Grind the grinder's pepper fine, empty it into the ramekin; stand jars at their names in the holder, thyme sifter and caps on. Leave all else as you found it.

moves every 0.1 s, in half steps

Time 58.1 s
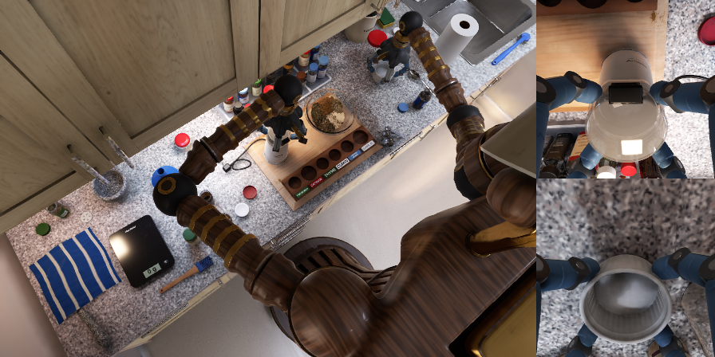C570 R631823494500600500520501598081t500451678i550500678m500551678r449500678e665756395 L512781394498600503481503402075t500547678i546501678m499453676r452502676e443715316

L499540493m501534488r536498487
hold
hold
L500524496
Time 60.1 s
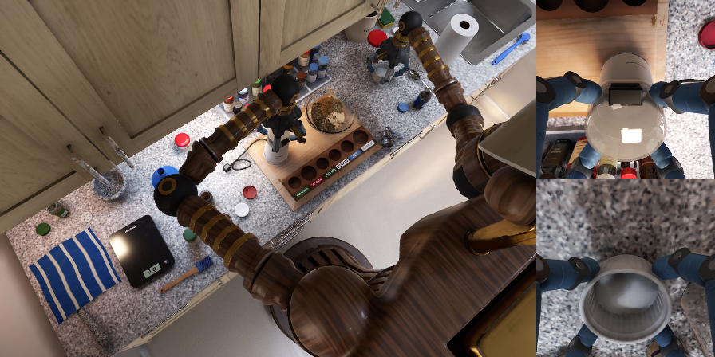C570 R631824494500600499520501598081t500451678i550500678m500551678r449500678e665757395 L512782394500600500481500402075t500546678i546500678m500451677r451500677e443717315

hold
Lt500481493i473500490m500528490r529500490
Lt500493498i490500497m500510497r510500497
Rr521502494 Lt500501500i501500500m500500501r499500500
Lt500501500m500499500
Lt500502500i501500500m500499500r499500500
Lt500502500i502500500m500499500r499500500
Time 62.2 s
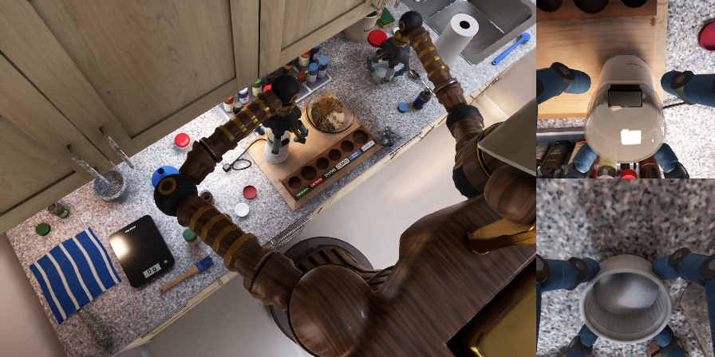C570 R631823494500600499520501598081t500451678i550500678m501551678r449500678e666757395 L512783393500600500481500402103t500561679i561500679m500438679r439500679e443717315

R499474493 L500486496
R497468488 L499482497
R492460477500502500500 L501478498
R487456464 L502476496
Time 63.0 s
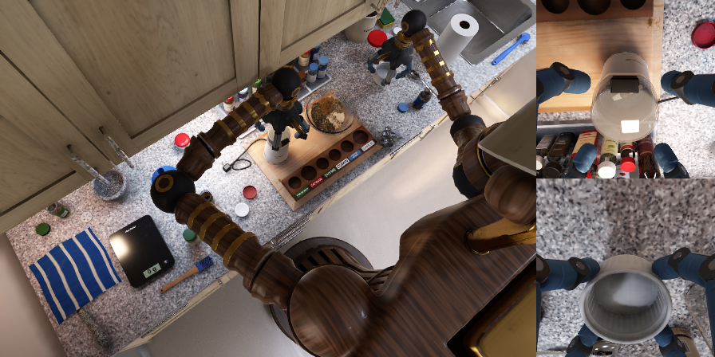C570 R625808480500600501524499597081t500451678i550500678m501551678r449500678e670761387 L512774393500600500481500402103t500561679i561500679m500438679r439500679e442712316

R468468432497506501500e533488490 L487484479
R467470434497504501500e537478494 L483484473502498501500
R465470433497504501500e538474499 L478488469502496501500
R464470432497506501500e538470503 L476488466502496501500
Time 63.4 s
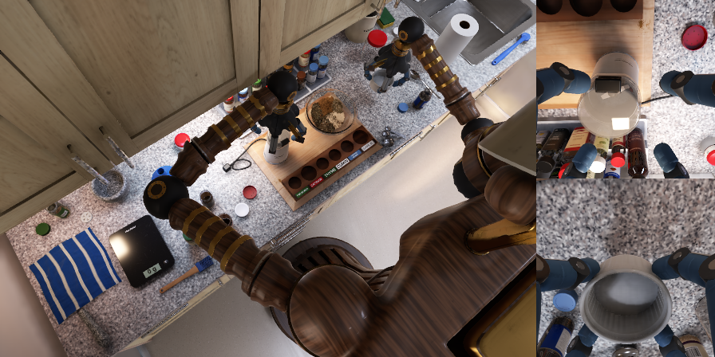C570 R618802466500600501527499596081t500451678i550500678m501551678r449500678e679758384 L509771388500600501483501401103t500561679i561500679m500438679r439500679e438711311

R462474432497506501500e536466507 L476490466502496501500
R460476431497504501500e533460510 L476490466502496501500
R460476431497504501500e530456515 L476492466502496501500
R460476431497506501500e526454520 L476492466502498501500
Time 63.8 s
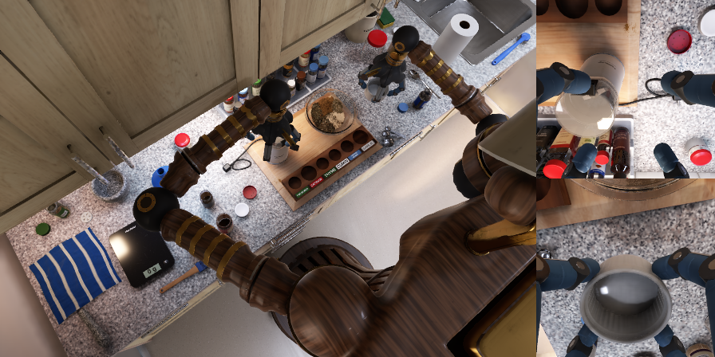C570 R610797452500600501531499595080t500451678i550500678m501551678r449500678e687751385 L503769381499600503486503401103t500561679i561500679m500438679r439500679e433711304

R457478432497506501500e524450525 L474492465502498501500
R455478433497504501500e520444530 L473492467502498501500
R455480433497504501500e514442534 L475494467502498501500
R455480433497506501500e508438538 L475494467
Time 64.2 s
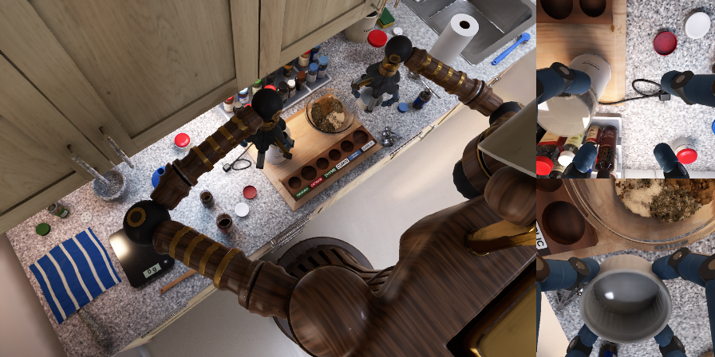C570 R600793437500600500535499594080t500451678i550500678m501551678r449500678e692739390 L498768375498600505487505401103t500561679i561500679m500438679r439500679e428711295

R455480433499506502500e502436542 L474494465500498500500
R454482435499504502500e491456537 L474496465
R454482435497504501500e479476534 L473496467
R452482434497506501500e475468539 L471496466
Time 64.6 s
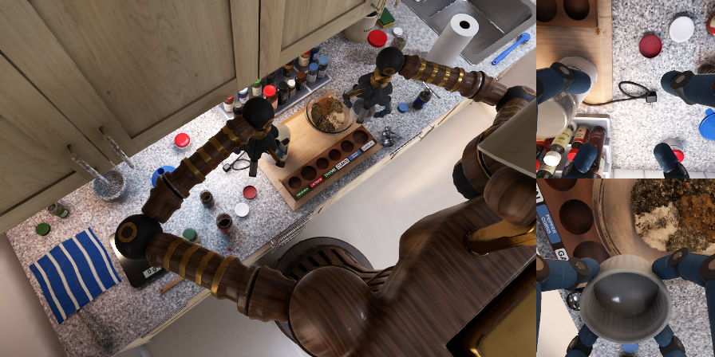C570 R592790425500600500538500592080t500451678i550500678m501551678r449500678e691730397 L493767369498600505488505401103t500561679i561500679m500438679r439500679e425712287

R451484436499506502500e466476538 L473496467
R451484436500506500500e458500532 L473498467501500503500
R449484437e452500536 L473500467
R448484439497504501500e452474547 L471498466
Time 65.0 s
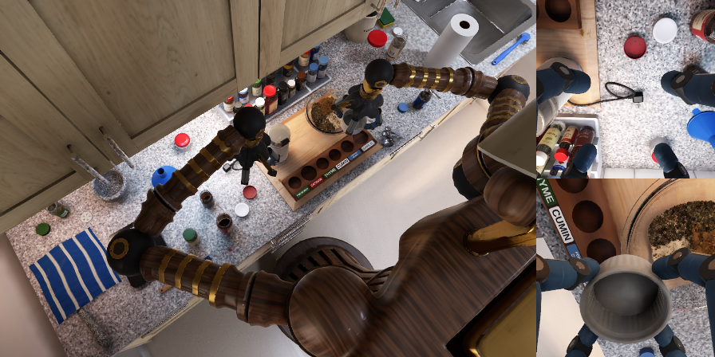C570 R580786410500600501543499590080t500451678i550500678m501551678r449500678e683727405 L486767361497600506488506401103t500561679i561500679m500438679r439500679e422711278

R448484439497506501500e448478545 L471500466
R450484439500506500500e439500537 L470500468
R447486440500504500500e434502537 L470500468
R447488440500504500500e430476546 L473498467
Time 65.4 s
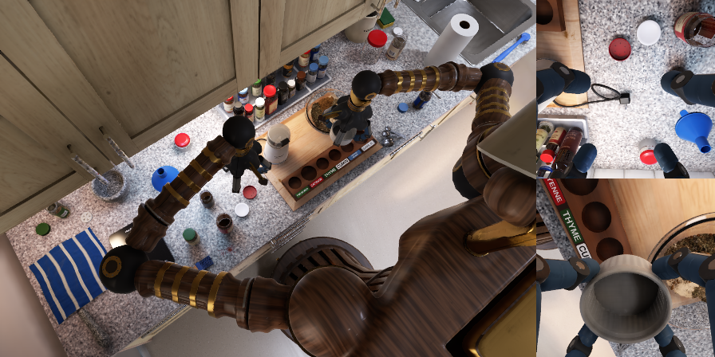C570 R569783398500600500546500589080t500451678i550500678m501551678r449500678e671724413 L479767355497600506488506401103t500561679i561500679m500438679r439500679e419712268

R444488442499506502500e423476543 L473498467
R446488444499506502500e419498531 L472500469500498500500
R443488445497504501500e416514523 L472500469
R442490447498504499500e411514521 L474498469
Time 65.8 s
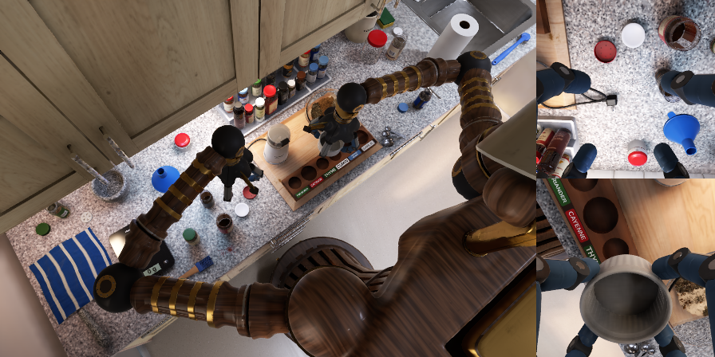C570 R556781386500600500550501587080t500451678i550500678m501551678r449500678e654723421 L473767348497600506489506401103t500561679i561500679m500438679r439500679e418712258

R441492451500504500500e406514516 L474498469
R438492452500504500500e407512515 L472500469500498500500
R435494453499504502500e405512508 L472500469
R435496455499504502500e408514502 L474498469502498501500
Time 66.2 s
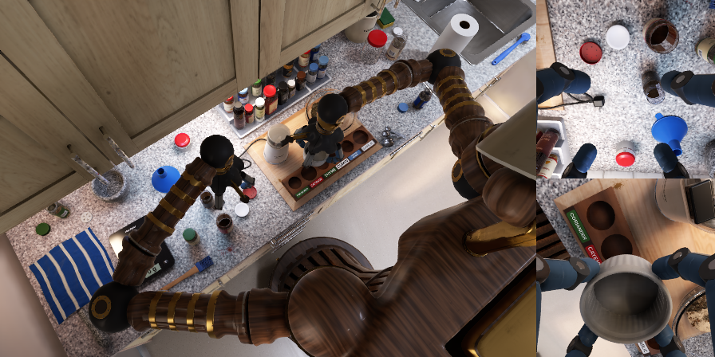C570 R544780377500600499553500585080t500451678i550500678m501551678r449500678e633725424 L468767343498600506490506401103t500561679i561500679m500438679r439500679e417712248

R433498458500504500500e408508502 L475498467502496501500
R431500462501504503500 L475498467
R429502468501504503500 L476498470500496500500
R432504471 L476498470502496501500
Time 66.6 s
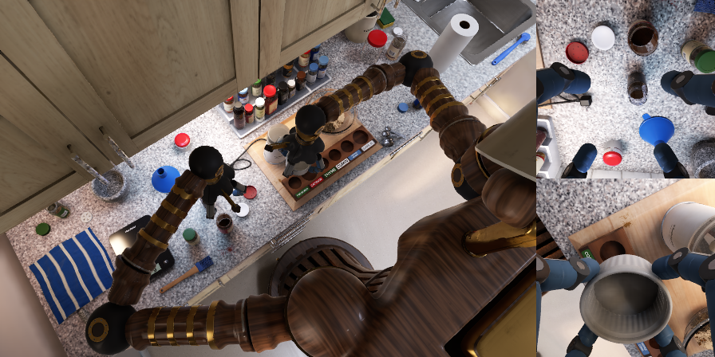C570 R527781367500600500556500583080t500451678i550500678m501551678r449500678e613727423 L461767335497600507492507401103t500561679i561500679m500438679r439500679e418712238

R430506477499502502500e425502488 L476496470502496501500
R431510479499504502500e427498486 L477496468502496501500
R429512483 L477496468502496501500
R429514487t501515495i479501493r520500494 L477498468502496501500
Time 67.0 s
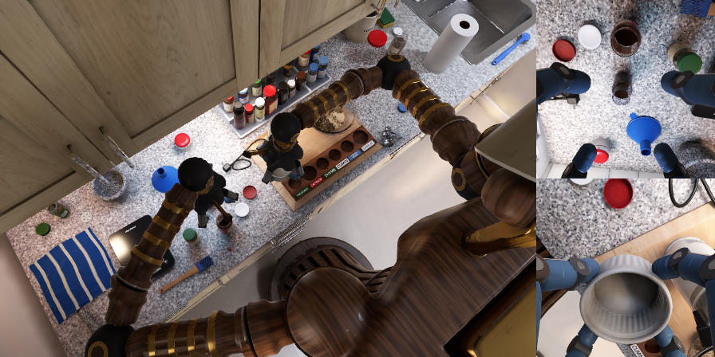C570 R510783363501600499557500582080t500451678i550500678m501551678r449500678e596728420 L455767329497600509495509400103t500561679i561500679m500438679r439500679e419712227

R430516492 L476496470502494501500
R430520496e441498479 L478496469502494501500
R429522498e443494480 L478496469504494502500
R430522501e446496479 L478496469504494502500
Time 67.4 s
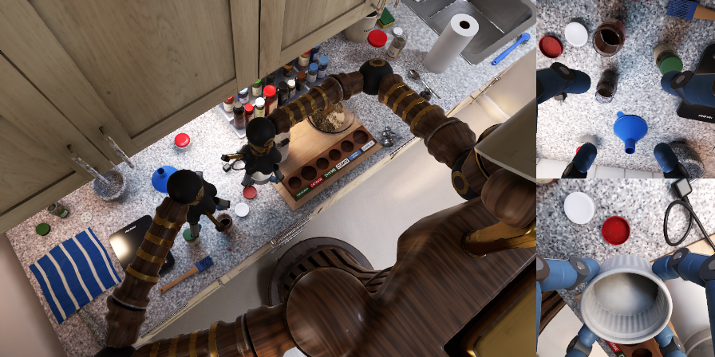C570 R494788361501600499557500582080t500451678i550500678m500551678r449500678e582728416 L449766322496599511499511401103t500561679i561500679m500438679r439500679e422713216

R430524505e447500475 L477496468504494502500
R430526507e451504473 L477494468504494502500
R431528510e453516467 L478494469504492502500
R433530510501498503500 L478496469504492502500
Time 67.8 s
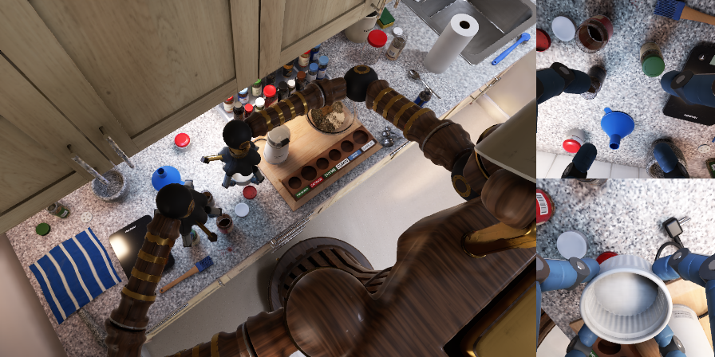C570 R478794362501600499557500582080t500451678i550500678m500551678r449500678e571729409 L443766315495599513504514401103t500561679i561500679m500438679r439500679e426713205

R434532513 L478496469504492502500
R438528513501498503500 L479496472503494503500e516496461
R462516508 L490496483503496503500
hold
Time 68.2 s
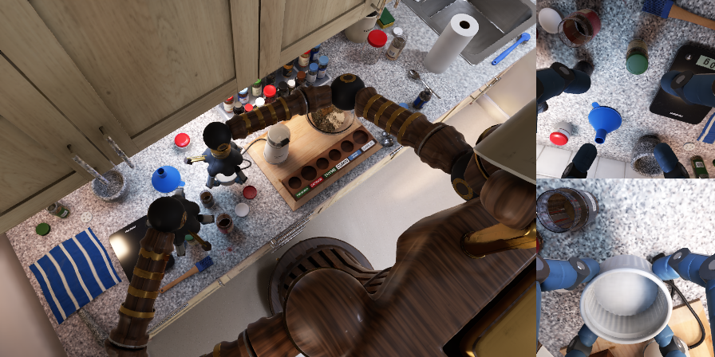C570 R465800364501600499556500583080t500451678i550500678m500551678r449500678e562730403 L438765310492598516508516402103t500561679i561500679m500438679r439500679e430713197

L504498500
hold
R504498500
hold
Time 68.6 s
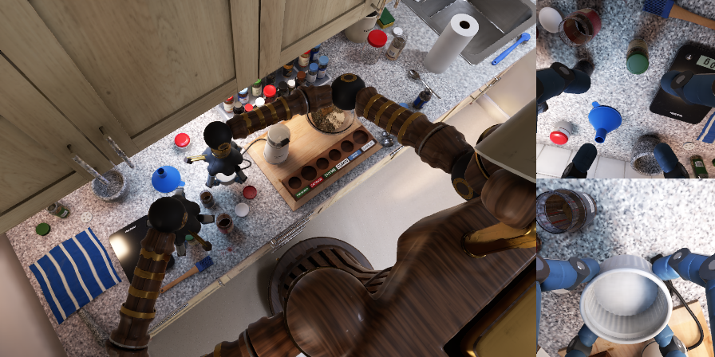C570 R465800365500600499556501583080t500451678i550500678m500551678r449500678e563730404 L438765310492598516508516402103t500561679i561500679m500438679r439500679e430713197

R503498499
R504500500 L504498500
hold
Rt501515495i478500493r519501495
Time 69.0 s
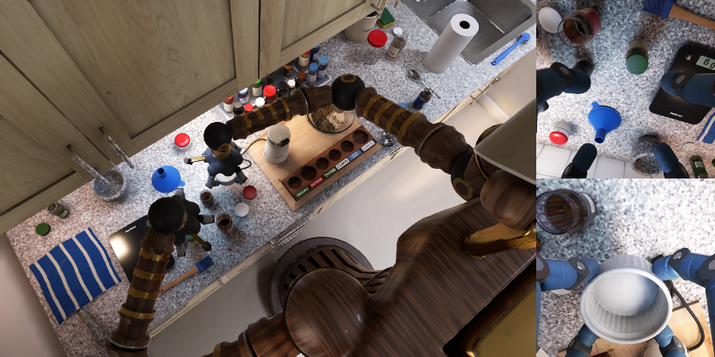C570 R465801365500600499556501583080t500451678i550500678m500551678r449500678e563730403 L438765310492598516509516402103t500561679i561500679m500438679r439500679e430713197

hold
hold
hold
R473512506 L493498486502496501500
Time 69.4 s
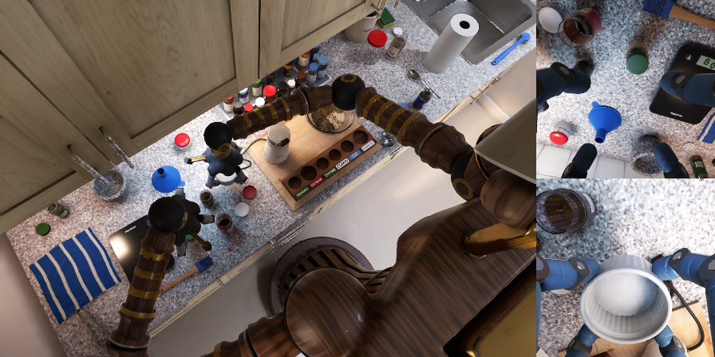C570 R465801365500600499556501583081t500451678i550500678m500551678r449500679e563730404 L438765310492598516509517402103t500561679i561500679m500438679r439500679e430713197

R444528513500498500500 L483496473506492502500
R435536514500496500500e444492459 L477496466507492503500
R435536514e444490457 L476498464507492503500
R436536516501498503500e444492452 L480498465507490503500
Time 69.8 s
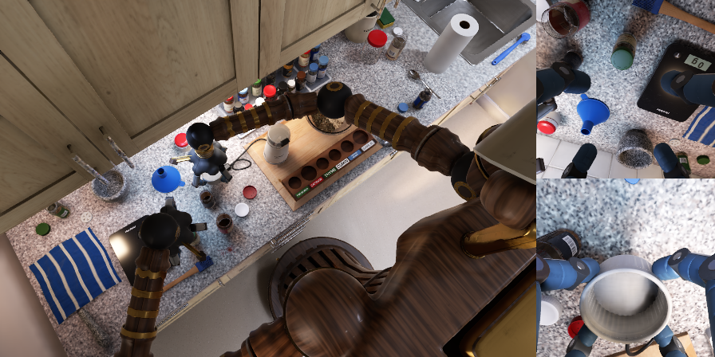C570 R450810368501600499554500584081t500451678i550500678m500551678r449500679e552729396 L432765303489597520515522404103t500561679i561500679m500438679r439500679e436715187

R436536516501498503500 L481498468507490505500
R440534518501498503500 L481498468508490506500
R445534516501498503500 L481498468508488506500
R460532511503498503500 L483500469508488506500
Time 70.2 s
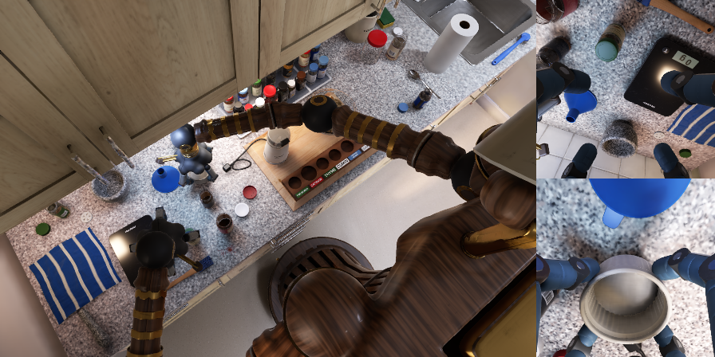C570 R437818372501600499553501585081t500451678i550500678m500551678r449500679e540728383 L427765296484595525522528407103t500561679i561500679m500438679r439500679e445718178

R476530505503498503500 L487500475507492505500
R490524504 L493498482505494504500
R499516502 L498498490503496503500
R504508502 L500498496
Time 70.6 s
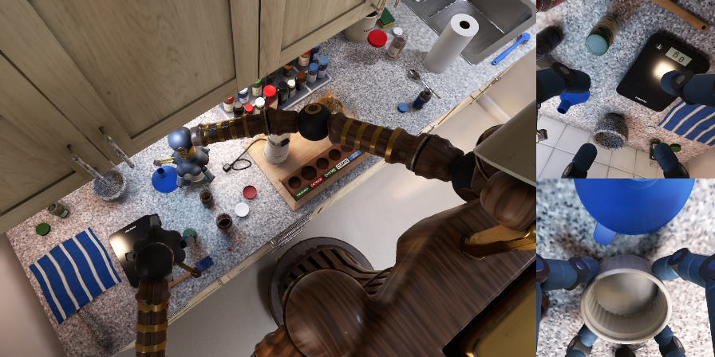C570 R434823372500600499552500585081t500451678i550500678m500551678r449500679e537729377 L425765293480594527525532409103t500561679i561500679m500438679r439500679e451720172

R503504499
hold
Rt501512496i484499495m500482494r515502496
Rt500504499i494500499m500494499r505501499
Rt500499500i501500500m500501500r499500500
Rt500499500i501500500m500501500r499500500
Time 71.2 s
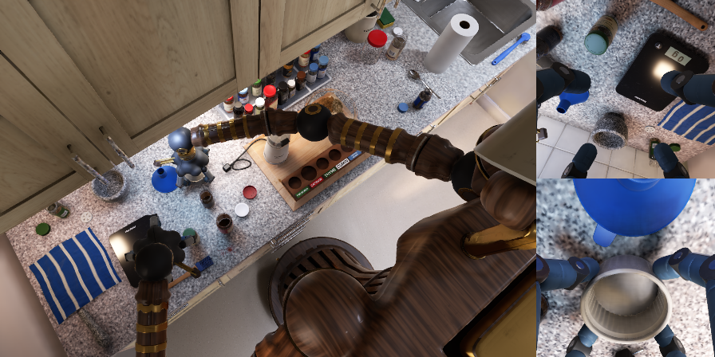C570 R434824372500600500552500585084t500449678i551500678m500553679r447500679e537729377 L425765292480594527525532409103t500561679i561500679m500438679r439500679e451720172

R504500500t500498500i501500500m500501500r498500500
Rt500498500i502500500m500502500r498500500
Rt500494500i506500500m500505500r495500500
Rt500491500i510500500m500509500r492500500
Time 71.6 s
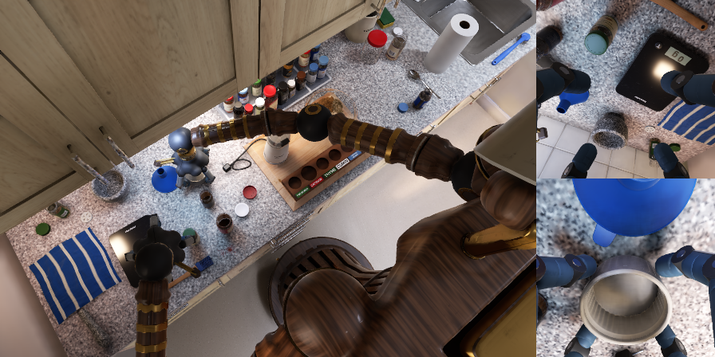C570 R434824372500600500552500585092t500445679i555500678m500557679r444500679e537729377 L425765293480594527525532408103t500561679i561500679m500438679r439500679e451720172

Rt500492500i508500500m500506500
hold
Rm500501500
hold
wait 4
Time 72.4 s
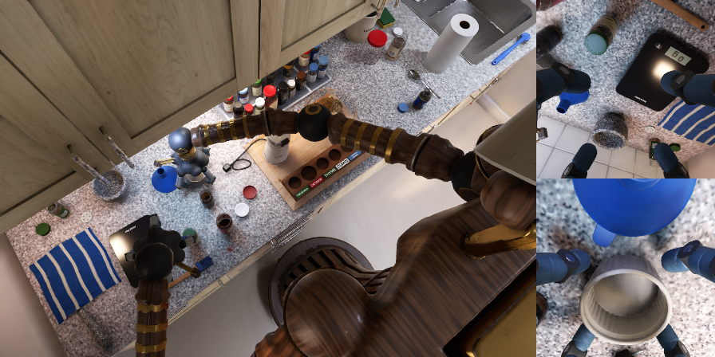C570 R434824372500600500552500585103t500439679i561500678m500561679r438500679e537729377 L425765293480594527525532408103t500561679i561500679m500438679r439500679e451720172

R506496501 L504498500
hold
R504496500
L504498502
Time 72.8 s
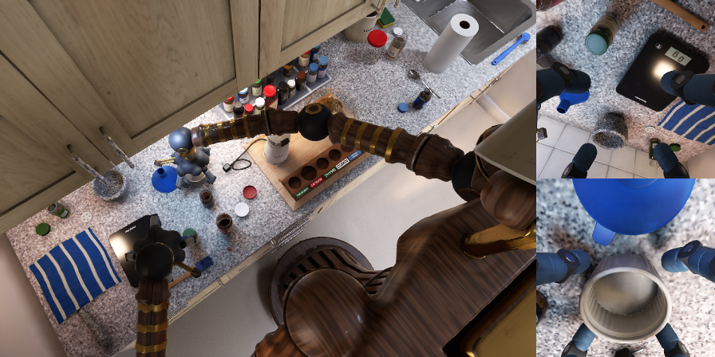C570 R434824373500600500552500585103t500439679i561500678m500561679r438500679e537729377 L425765293480594527525532408103t500561679i561500679m500438679r439500679e451720172

hold
hold
hold
hold
hold
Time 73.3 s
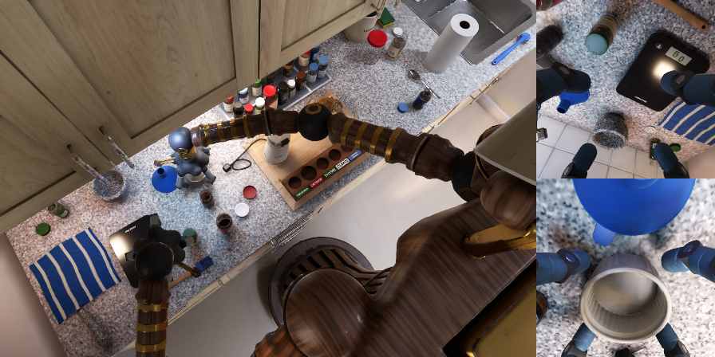C570 R434824373500600500552500585103t500439679i561500678m500561679r438500679e537729377 L425765293480594527525532408103t500561679i561500679m500438679r439500679e451720172

R504490500
R504478500
R504462500
R504448500e496474514
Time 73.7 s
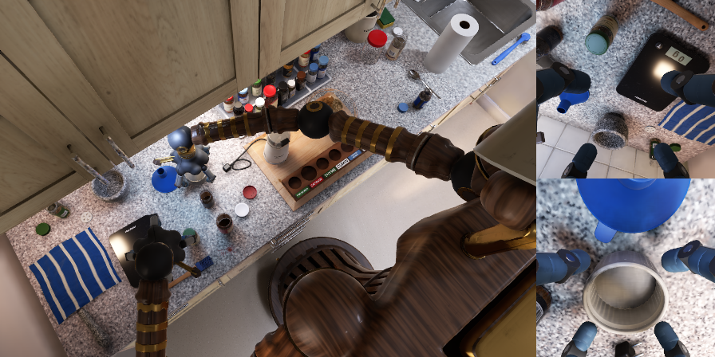C570 R434819373499600500552500585103t500439679i561500678m500561679r438500679e538728379 L425765293480594527525532408103t500561679i561500679m500438679r439500679e451720172

R508442501499492502500
R514444504499482502500t500502500i498500500m500497500r503500500
R527464507497464503500t500508500i492500500m500492500r509500500
R537484511498444506500t500511500i489500500m500488500r512500500
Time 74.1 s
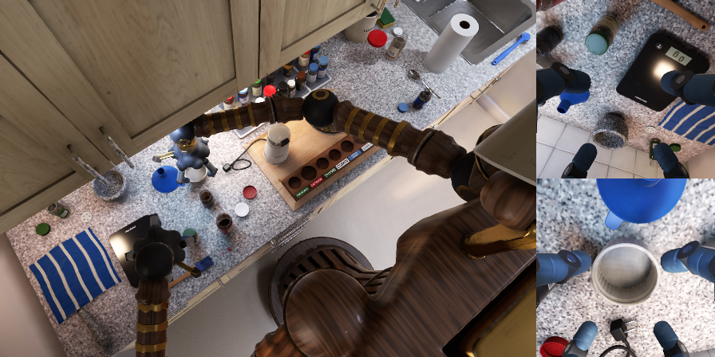C570 R437809373498600499539502592097t500441679i559500678m500558679r441500679e542724387 L425765293480594527525532409103t500561679i561500679m500438679r439500679e451720172

R547502513497426507500t500511500i489500500m500488500r512500500e548508546
R553512514496414509500t500511500i489500500m500488500r512500500e553508549
R555512513496408509500t500511500i489500500m500488500r512500500e551510543
R553510509497408507500t500510500i489500500m500490500r506500500e544508534
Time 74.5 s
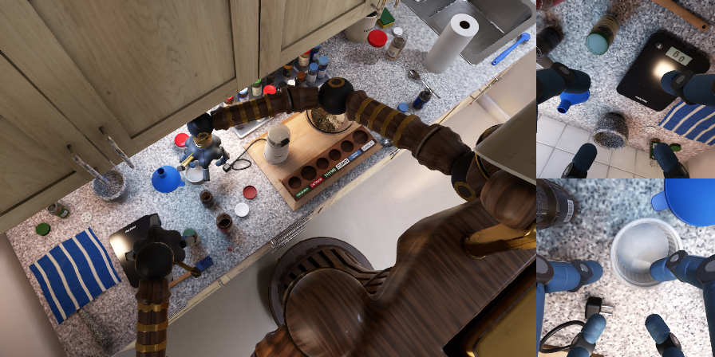C570 R447810376493600494478504597067t500456679i545500679m500544679r456500679e555727399 L425765293480594527525532408103t500561679i561500679m500438679r439500679e451720172

R548506505498410506500t500504500i496500500m500495500r506500500e534500528
R545502502500412504500t500503500i496500500m500497500e527496523
R542498498500412504500t500502499i497500499m500496498r505500498e520492519
R539496495503410503500t500507498i490500497m500489496r511500496e512488514
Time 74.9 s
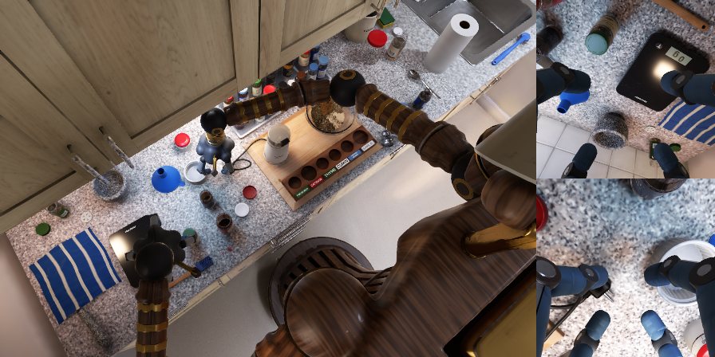C570 R456811376494599490421501562055t500462678i539500678m500537679r462500679e562726405 L425765293480594527525532409103t500561679i561500679m500438679r439500679e451720172

R532492492503410503500t500500501i499500500m500499500r502500500e502484510
R526492489506412502500t500504499i494500498m500494498r506500498e496482505
R521496492508412501500t500497501i503500502m500505502r495500502e489480500
R514502493508412501500e483482495
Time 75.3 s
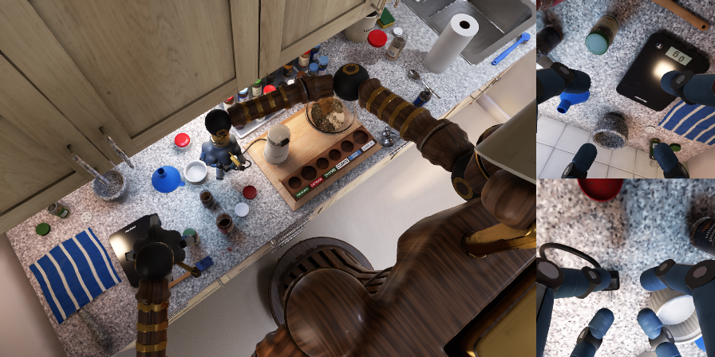C570 R462811375498600491400498499046t500465678i534500677m500532677r468500677e563722408 L425765293480594527525532408103t500561679i561500679m500438679r439500679e451720172

R504508502510412502500e477480492
R498512510510412502500e476482490
R494516515508418501500e475488487
R490518518506428501500e478492486
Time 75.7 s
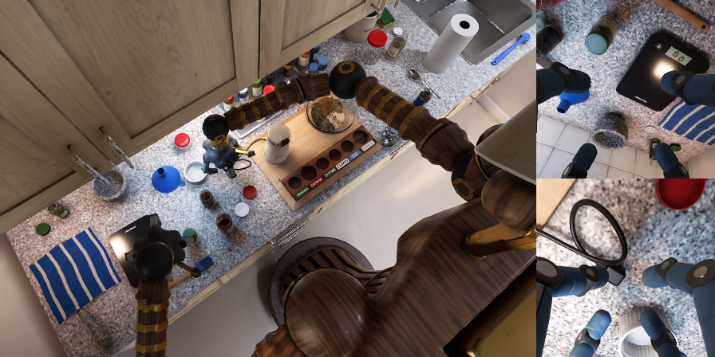C570 R461814377500600497421499438054t500463679i537500679m500536678r463500679e559718406 L425765293480594527525532408103t500561679i561500679m500438679r439500679e451720172

R491514516506446502500
R495508511504466502500
R499504506502484501500
hold
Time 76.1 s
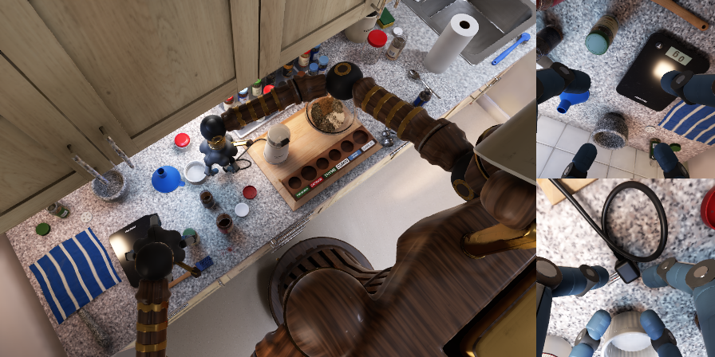C570 R460816379500600500442500418054t500463679i537500679m500537678r463500679e557718405 L425765293480594527525532408103t500561679i561500679m500438679r439500679e451720172

hold
hold
hold
hold
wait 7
